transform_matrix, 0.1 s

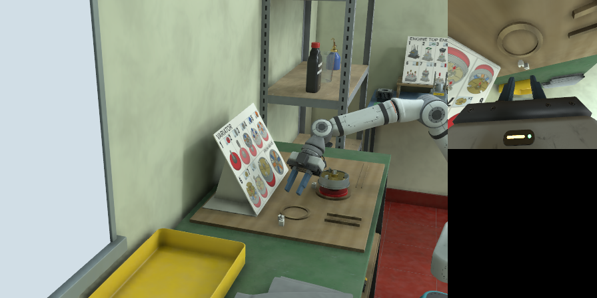R 573 500 101, 11 71 -69, -99 16 1, 33. Base. Camera -25 1949 799, 48 -81 -34, -86 -51 0
matrix: -0.119 -0.987 0.107 0.573 -0.682 0.159 0.714 0.500 -0.722 0.013 -0.692 0.101; gripper: 0.033
base: 0.000 0.000 0.000

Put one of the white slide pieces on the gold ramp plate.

matrix: -0.044 -0.998 0.049 0.582 -0.667 0.066 0.742 0.539 -0.744 0.000 -0.669 0.073
